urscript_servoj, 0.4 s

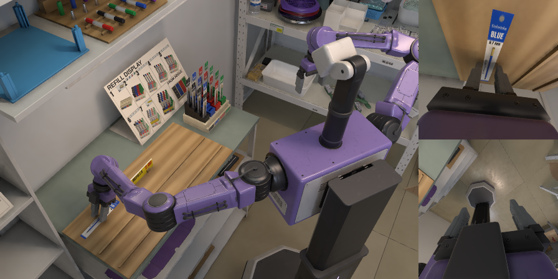R joints 150 50 58 119 -15 -110 93, 383 -182 297, 0 0 -100, 0 -100 0, 94. L joints 87 90 77 78 39 101 -98, 359 709 31, -22 36 -91, -85 -52 0, 32. Torso joints 760. Base. Camera -520 662 1265, 62 -28 -73, -43 -90 -1
servoj([2.6267, 0.8775, 1.0135, 2.0714, -0.2654, -1.9124, 1.6220]) # right
rq_move(0) # right
servoj([1.5263, 1.5792, 1.3403, 1.3696, 0.6727, 1.7627, -1.7047]) # left
rq_move(169) # left
set_torso([0.760])
set_base([0.000, 0.000, 0.0000])

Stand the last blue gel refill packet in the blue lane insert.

servoj([2.6260, 0.8762, 1.0137, 2.0705, -0.2655, -1.9121, 1.6219]) # right
servoj([1.5171, 1.5719, 1.3268, 1.3615, 0.6913, 1.7340, -1.6852]) # left
set_base([0.000, 0.000, -0.0004])
